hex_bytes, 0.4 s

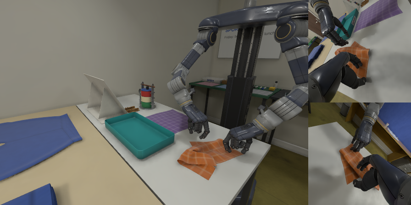R 195 337 570, 0 100 0, 72 0 -70, 37, tips 15 21 124, 24 73 125, 6 73 125, -10 40 66, -21 39 59. L 354 384 514, 0 100 0, 95 0 -30, 38, tips 15 -20 124, 24 -73 125, 6 -73 125, -10 -41 66, -21 -39 59. Base. Camera 399, 0 32 95, 100 0 0

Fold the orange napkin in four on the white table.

8008008008008008009D2800800800800800800800800800800800800800800800803806823800800800B5780B7947F48008307FF7F78337EA8018007EE7FD7FF7E6800800800
